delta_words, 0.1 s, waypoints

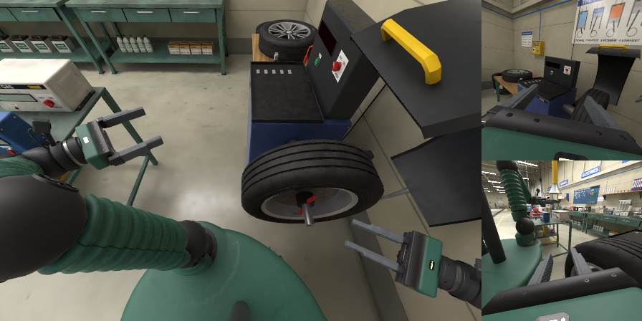R 276 452 90, -84 20 50, 45 -24 86, 43. L -245 331 335, 80 7 59, 59 9 -81, 110. Base. Camera 1489, 0 83 56, 100 0 0

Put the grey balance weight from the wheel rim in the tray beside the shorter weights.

R right 34 down 99 near 16 tipnear 8 cw 1 tipright 6 close 9 L right 0 B500500501
